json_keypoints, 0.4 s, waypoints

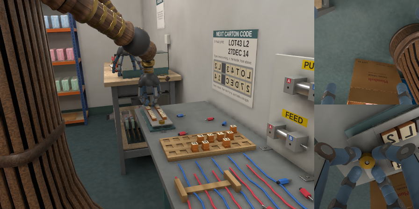R 364 471 872, 0 0 -100, -84 -54 0, 33, tips 0 -27 179, 27 0 179, 0 26 179, -26 0 179. L 211 744 1023, 0 0 -100, 93 -38 0, 195, tips 0 110 179, 110 0 179, 0 -110 179, -110 0 179. Base. Camera 413 -862 1271, -1 96 -30, 100 -1 -5
{"right": {"points": [363.3, 471.5, 992.1, 386.0, 485.6, 872.2, 341.0, 457.1, 872.1], "thumb": [0.0, -26.6, 179.0], "index": [26.7, -0.3, 178.8], "middle": [-0.1, 26.3, 178.5], "ring": [-26.3, 0.3, 178.9]}, "left": {"points": [211.5, 743.6, 1142.6, 310.9, 703.2, 1022.3, 111.4, 784.2, 1022.9], "thumb": [0.0, 109.7, 178.8], "index": [109.8, 0.0, 178.8], "middle": [0.0, -109.8, 178.8], "ring": [-109.8, 0.0, 178.8]}, "base": [0.0, 0.0, 0.000]}

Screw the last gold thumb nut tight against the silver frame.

{"right": {"points": [363.4, 471.7, 989.0, 383.9, 484.8, 869.0, 343.3, 458.5, 869.0], "thumb": [0.0, -22.1, 178.7], "index": [22.6, -0.3, 178.8], "middle": [-0.1, 23.3, 178.5], "ring": [-22.3, 0.3, 178.9]}, "left": {"points": [211.7, 743.4, 1142.7, 311.2, 702.9, 1022.4, 111.6, 784.0, 1023.0]}, "base": [0.1, -0.2, 0.000]}
